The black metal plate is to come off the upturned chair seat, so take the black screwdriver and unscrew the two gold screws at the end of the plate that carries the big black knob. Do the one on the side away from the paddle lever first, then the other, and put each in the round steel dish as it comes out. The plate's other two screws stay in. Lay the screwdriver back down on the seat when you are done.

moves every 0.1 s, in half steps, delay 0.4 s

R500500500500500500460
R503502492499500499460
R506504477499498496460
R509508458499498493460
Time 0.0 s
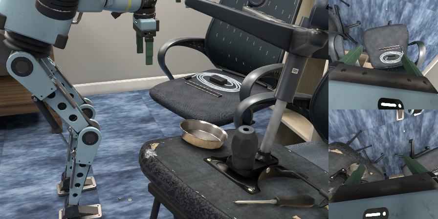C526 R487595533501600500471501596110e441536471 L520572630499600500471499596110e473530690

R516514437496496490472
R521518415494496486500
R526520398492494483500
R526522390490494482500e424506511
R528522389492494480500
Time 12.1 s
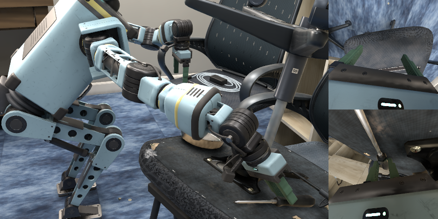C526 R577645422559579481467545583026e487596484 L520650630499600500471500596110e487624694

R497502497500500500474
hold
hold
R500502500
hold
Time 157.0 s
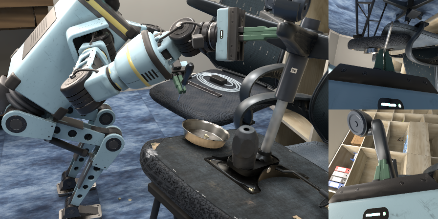C526 R561548435581479445499593463000e450598473 L520641569529550419594500534004e489619690

R511502492
R510500493
R509500494e514502500
R507500496
R504502496
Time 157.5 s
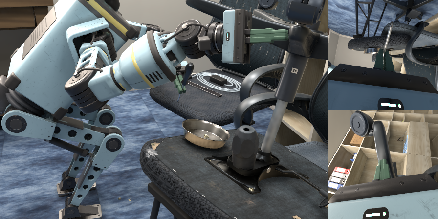C526 R564548433581479445499593463000e453598474 L520641569529550419594500534004e489619690

R503502497
hold
hold
R492504500500500500540
R479512501501500501540
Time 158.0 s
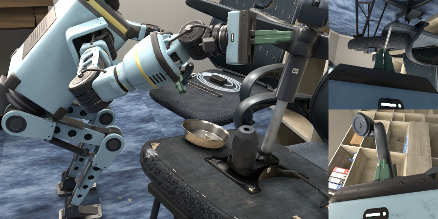C526 R566548431581479445499593463000e455598474 L520641569529550419594500534004e489619690

R463526505504498504540
R450540512508498506527
R440554525517496511500
R436568538527494519500e419508506
R434578553537494526500e425502509
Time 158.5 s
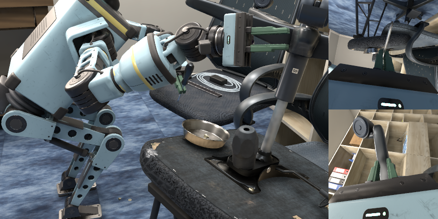C526 R563550432581480445498593464028e453598474 L520641569529550419594500534004e489619690

R436584566542494531500e435494511
R436586572546496533500e439486512
R434588573549496536500e450490512
R440584579546498536500e465492510
R446578584546498536500e476488507
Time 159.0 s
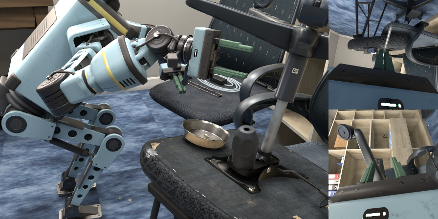C526 R546568442585506447484598486048e433601475 L520641569529550419594500534004e489620690

R458568594546498530500e489490503
R469560606546496527500e507492499
R481548614545496526500e521488493
R489540620545496526500e537484489
R495536626544494527500e551486486
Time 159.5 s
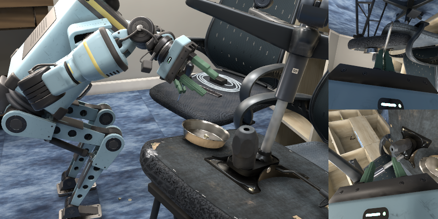C526 R530590463577552462456586527048e421598478 L520641569529550419594500534004e489619690

R497530626544494527500e560486486
R499520622545496529500e568486486
R502510616544494530500e575486488
R505500613544492533500e589490491
R508492608545492534500
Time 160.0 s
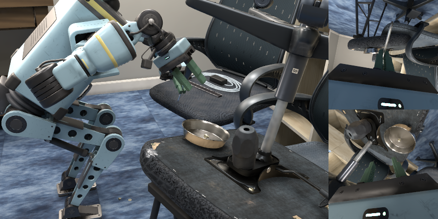C526 R526602498560580495436552556048e430595475 L520641569529550419594500534004e489620690

R509486606545492537500
R508484605544492539500
R506484600539492537500
R503488595535494536500
R502494579528496531500
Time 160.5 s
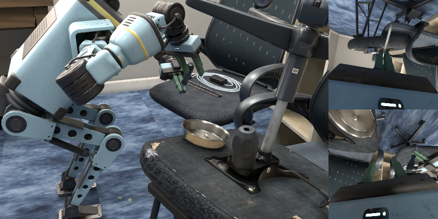C526 R527602528533589532423505564048e453592474 L520641569529550419594500534004e489620690

R501500561522498526500
R500506540515500516500
R500506523507500507500
R498504510503500503500
hold
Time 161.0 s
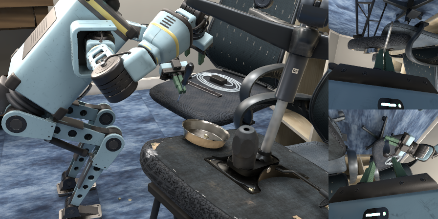C526 R528600551504581559426463556048e471591477 L520641569529550419594500534004e489620690

hold
hold
R500508503
R499516507
R496530516
R493542521
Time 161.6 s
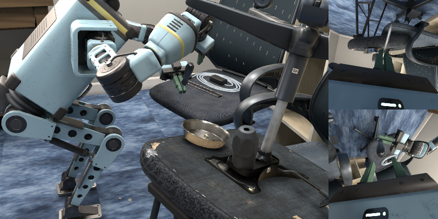C526 R528601554501579562427458554048e473591477 L520641569529550419594500534004e489620690

R491550525
R491556528
R490556530
R490552527
R493540521
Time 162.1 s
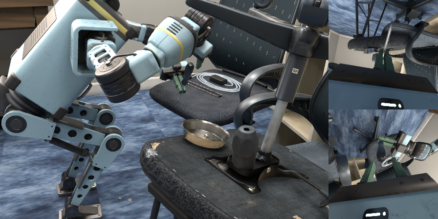C526 R527609558501579562427458554048e471591477 L520641569529550419594500534004e489620690

R494526514
R497512508
hold
hold
hold
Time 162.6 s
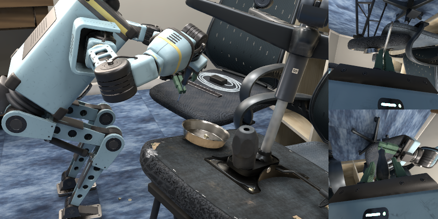C526 R525622565501579562427458554048e471592477 L520641569529550419594500534004e489620690

R500502500
R499506501
R499510504
R497510506
R497510506
R497510506
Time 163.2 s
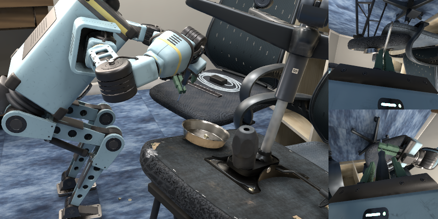C526 R525623566501579562427458554048e471592477 L520641569529550419594500534004e489620690

R500498500 L500498500
L500496497
hold
hold
R500500500
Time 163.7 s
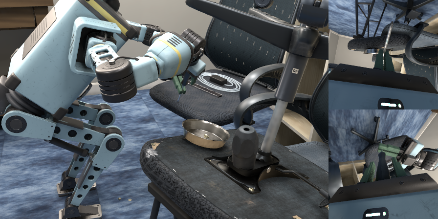C526 R524625566501579562427458554048e471592477 L520641569529550419594500534004e489620690

hold
R500500500500500500460
R500500500500500500460
R500500500500500500460
R500500500500500500471
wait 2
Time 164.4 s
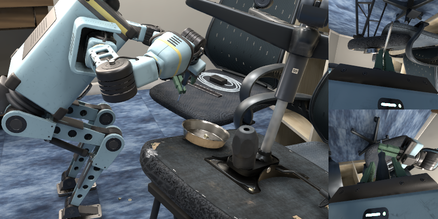C526 R524624566501579562427458554043e471592477 L520641569529550419594500534004e489620690

hold
hold
L500500500500500500536
hold
hold
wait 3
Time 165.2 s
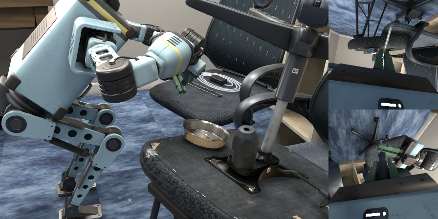C526 R524624566501579562427458554025e471592477 L520641569529550419594500534020e489620690

L499498504
L496494510
R500498497 L494488520
R503498492 L490482530
R504494482500502500500 L486476537
R505488468499504499500 L484474538
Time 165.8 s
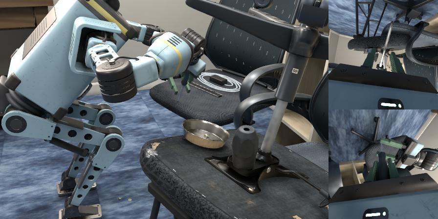C526 R524624566501579562427458554025e471592477 L520641569529550419594500534040e489620690

R502478451499508499500 L486478534
R496466433496514499500 L488484525
R491456419494522497500 L494490514
R482448411496528496500 L499496507
R477442402496532496500e404492496
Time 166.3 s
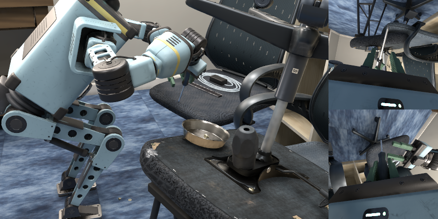C526 R525623561503579561428459556025e465590476 L517635578529550419594500534040e488617700

R475440401496532496500
R477442399499532496500
R481442401500532494500
R485440397501530496500
R490442395503528497500e463498508
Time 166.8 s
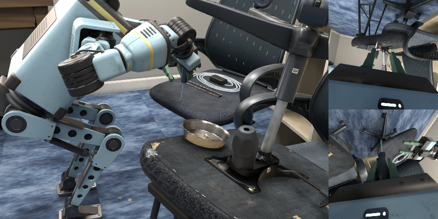C526 R521609537520581556443464573025e441587474 L516633581529550419594500534040e487617702

R497448394501528499500e477496505
R502454391500530500500e490488504
R508462388496532504500
R517474383490532507500
R524486381483532511500
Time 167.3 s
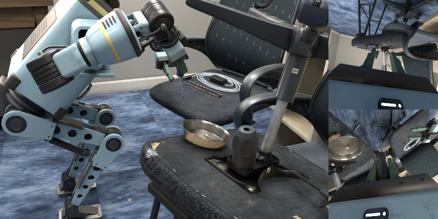C526 R516593509538579549464464586025e427586476 L516634581529550419594500534040e487617702

R528494377480536514500
R531500377477538514500
R534502377474538514500
R538508382474536514500
R546518393477536514500
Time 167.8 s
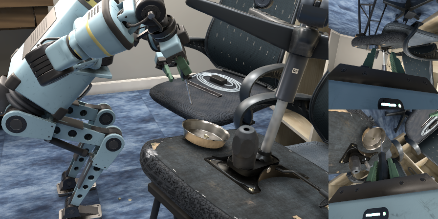C526 R519585477544585529493471595025e431577477 L516633581529550419594500534040e487617702

R556534409479536515500
R566548424477536517500
R567552443480534517500
R560546464484528513500e578514505
R553542476489522508500
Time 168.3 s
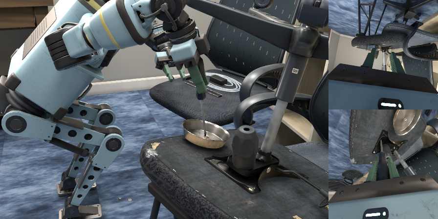C526 R529587446537593497529491595025e448569478 L516633581529550419594500534040e487617702

R548538481491518506500
R547532488496518504500
R547528496499518501500
R544522502499518499500
R540516506500516497500
